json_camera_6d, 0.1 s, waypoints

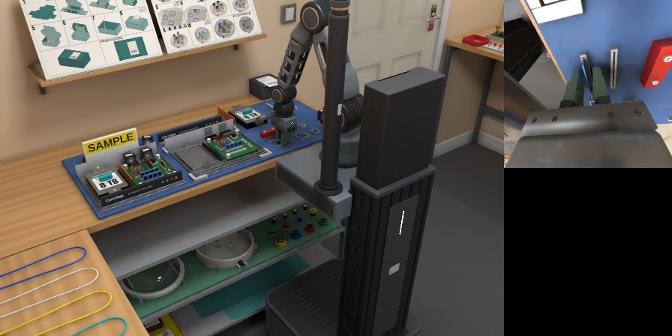R 120 -110 1923, 3 85 52, -54 -43 72, 18. Base. Camera 1810, -2 -85 -52
{"arm": {"position": [0.120, -0.110, 1.923], "rotation": [-0.841, 0.301, -0.449, -0.540, -0.427, 0.725], "gripper": 0.018}, "base": [0.000, 0.000, 0.000]}

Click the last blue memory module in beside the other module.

{"arm": {"position": [0.121, -0.111, 1.923], "rotation": [-0.841, 0.302, -0.449, -0.540, -0.429, 0.724], "gripper": 0.000}, "base": [0.000, 0.000, -0.001]}
